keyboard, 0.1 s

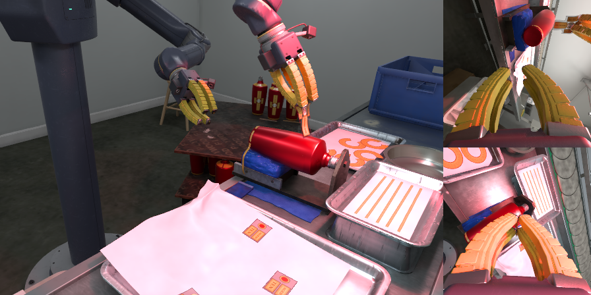R 201 219 740, 53 83 -17, 27 -36 -89, 0. L -28 317 893, 51 45 -73, 38 -88 -28, 21. Camera 449, 2 42 91, 100 -4 0

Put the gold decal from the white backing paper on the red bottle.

R> a4 f5 w3 L> x1
